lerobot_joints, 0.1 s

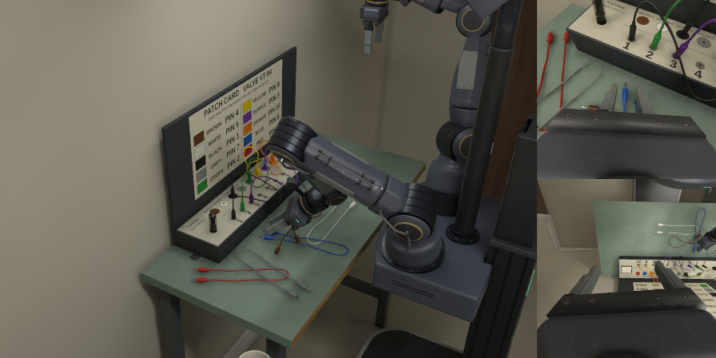R joints -40 8 -40 66 -16 108 -10, 393 -309 464, -1 0 -100, -10 100 0, 100. L joints 9 55 25 130 -134 74 -37, 470 169 50, 71 27 -65, 35 -94 0, 32. Torso joints 517. Base. Camera -248 1397 1110, 43 -73 -53, -86 -51 0
{"right_j1.pos": -40.2, "right_j2.pos": 8.0, "right_j3.pos": -39.9, "right_j4.pos": 65.7, "right_j5.pos": -15.6, "right_j6.pos": 108.0, "right_j7.pos": -9.8, "right_grip.pos": 91, "left_j1.pos": 9.0, "left_j2.pos": 55.0, "left_j3.pos": 24.8, "left_j4.pos": 130.0, "left_j5.pos": -134.3, "left_j6.pos": 74.4, "left_j7.pos": -36.5, "left_grip.pos": 29, "t1.pos": 516.7, "forward.pos": 0.0, "left.pos": 0.0, "turn_left.pos": 0.0}

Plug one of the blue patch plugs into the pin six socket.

{"right_j1.pos": -40.3, "right_j2.pos": 8.0, "right_j3.pos": -39.8, "right_j4.pos": 65.8, "right_j5.pos": -15.6, "right_j6.pos": 108.0, "right_j7.pos": -9.6, "right_grip.pos": 91, "left_j1.pos": 9.2, "left_j2.pos": 55.0, "left_j3.pos": 24.7, "left_j4.pos": 130.1, "left_j5.pos": -134.5, "left_j6.pos": 74.2, "left_j7.pos": -36.5, "left_grip.pos": 29, "t1.pos": 516.7, "forward.pos": 0.1, "left.pos": 0.0, "turn_left.pos": 0.0}
